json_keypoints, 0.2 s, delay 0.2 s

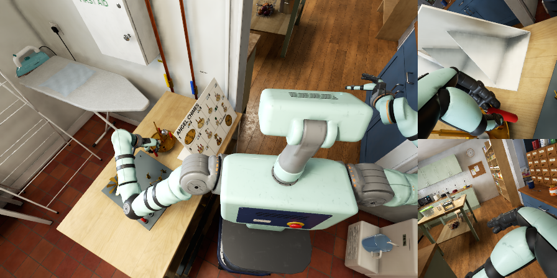R 435 -323 1302, 71 60 -37, 65 -76 3, 81, tips 13 -10 103, 18 89 104, 3 90 105. L 239 522 1007, 3 6 -100, -56 82 4, 7, tips 13 -27 104, 20 -45 105, 6 -48 105. Base. Camera -234 143 1871, 54 11 -83, 11 -99 -6
{"right": {"points": [349.7, -394.6, 1345.8, 402.6, -285.0, 1300.0, 468.0, -361.4, 1303.0], "thumb": [12.6, -10.3, 103.3], "index": [17.8, 89.0, 104.3], "middle": [3.4, 89.6, 105.3]}, "left": {"points": [234.8, 514.7, 1126.8, 231.1, 533.5, 1007.6, 246.3, 511.4, 1006.7], "thumb": [12.6, -27.2, 104.3], "index": [19.9, -45.3, 104.9], "middle": [5.7, -48.0, 105.2]}, "base": [0.0, 0.0, 0.000]}

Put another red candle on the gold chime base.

{"right": {"points": [350.8, -394.7, 1345.5, 403.7, -285.0, 1299.6, 469.1, -361.4, 1302.7]}, "left": {"points": [324.8, 525.8, 1112.2, 319.3, 534.8, 992.2, 331.6, 519.0, 992.1], "thumb": [13.2, -31.3, 103.3], "index": [19.4, -44.2, 104.5], "middle": [5.6, -45.5, 104.3]}, "base": [0.1, 0.0, 0.000]}
